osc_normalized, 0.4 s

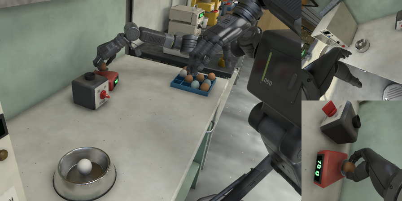R 553 -604 114, 20 -50 -84, 91 41 -3, 37, tips 15 20 125, 24 71 125, 6 72 126, -11 42 57, -22 41 52. L 379 23 362, 0 0 -100, -100 0 0, 96, tips 15 12 123, 21 -106 124, 4 -106 125, -13 -107 122, -28 -104 102. Camera 760 549 613, -33 -79 -51, -94 34 8

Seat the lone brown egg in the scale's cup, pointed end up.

[-0.011, 0.021, 0.111, 0.000, 0.000, 0.000, -0.15, -0.001, -0.066, -0.005, 0.000, 0.066, 0.000, 0.000, 0.074, -0.004, 0.001, -0.001, 0.013, 0.000, 0.000, 0.000, 0.000, 0.000, 0.000, 0.000, 0.000, 0.000, -1.00, 0.000, 0.000, 0.000, 0.000, 0.000, 0.000, 0.000, 0.000, 0.000, 0.000, 0.000, 0.000, 0.000, 0.000, 0.000]
